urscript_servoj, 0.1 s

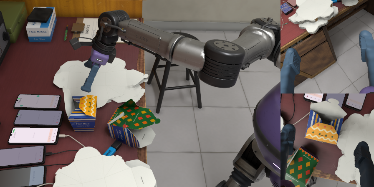R joints 106 -11 94 96 91 69 -44, 483 -593 1009, 31 -29 -91, -69 -73 0, 100. L joints 44 38 -21 133 -97 77 1, 404 90 1075, 30 -83 -48, -94 -35 2, 100. Torso joints 179. Camera 955 88 1696, -53 -51 -68, -70 71 2
servoj([1.8551, -0.1923, 1.6416, 1.6718, 1.5957, 1.2028, -0.7703]) # right
rq_move(0) # right
servoj([0.7661, 0.6632, -0.3655, 2.3175, -1.6875, 1.3371, 0.0105]) # left
rq_move(0) # left
set_torso([0.179])

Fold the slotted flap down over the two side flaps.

halt
